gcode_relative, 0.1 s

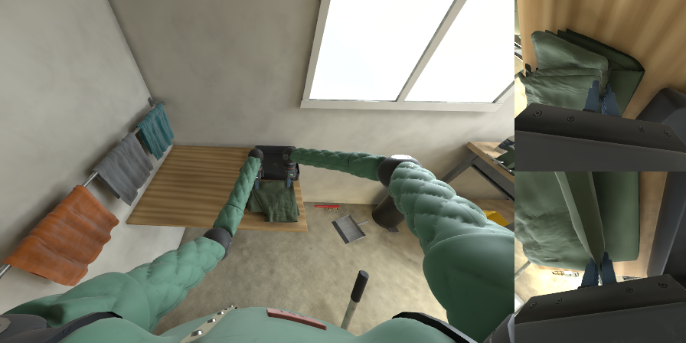R 837 -195 853, -24 -2 -97, 97 7 -24, 8. L 823 3 853, -24 -2 -97, 97 7 -24, 8. Base. Head 0 46. Camera 149 -4 1692, 69 0 -72, 0 -100 0

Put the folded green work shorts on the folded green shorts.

T1 G91 G1 X6.4 Y0.8 Z-2.2 A-0.2 B0.5 C0.0 S5.1
T2 G91 G1 X6.3 Y0.4 Z-2.1 A0.2 B0.6 C0.0 S5.1
